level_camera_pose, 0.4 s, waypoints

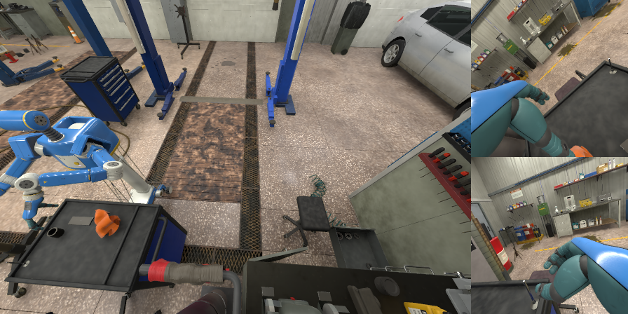R -1430 1028 129, 82 52 -24, -24 -7 -97, 31, tips 15 24 124, 21 70 126, 4 70 125. L -1000 865 255, 0 100 0, 6 0 100, 96, tips 15 12 123, 21 -106 124, 4 -106 125. Base. Camera 2273, 0 80 61, 100 -1 0
R143757282582552476476493403031t500500500i500500500m500500500 L250716314500600500506500600096t500500500i500500500m500500500 B500500500

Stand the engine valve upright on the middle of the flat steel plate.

R158778269593521469469495405032
